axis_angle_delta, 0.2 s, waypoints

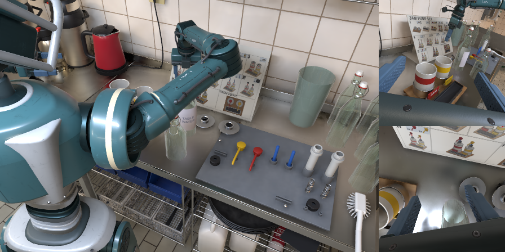R 571 -315 193, 15 2 -99, 3 -100 -2, 71. L 498 168 273, 24 -97 -10, -97 -24 -1, 110. Base. Camera -400 -401 819, 73 6 -68, 7 -100 0

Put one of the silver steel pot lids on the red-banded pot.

right position: -0.6 -5.2 -1.4; rotation: -0.04 0.22 -0.98 14.5; gripper: 6.8
left position: 0.0 0.0 0.0
base: 0.0 0.0 0.0
